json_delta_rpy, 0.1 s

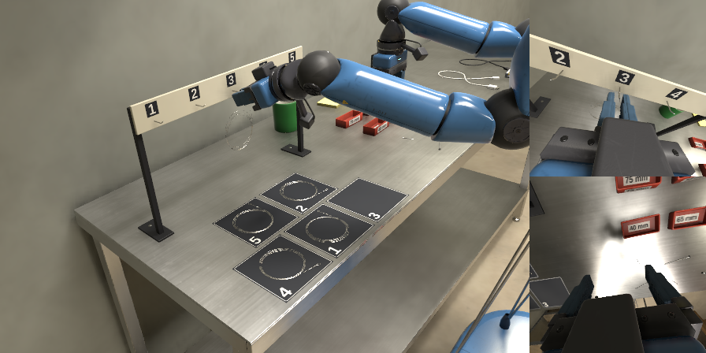R 530 -33 132, 0 0 -100, 0 -100 0, 94. L 651 376 243, 93 -5 -37, 0 -99 14, 14. Base. Camera 2 996 553, 61 -62 -49, -74 -67 -7

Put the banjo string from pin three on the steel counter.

{"left": {"position": {"x": 2.4, "y": -0.1, "z": 0.3}}}
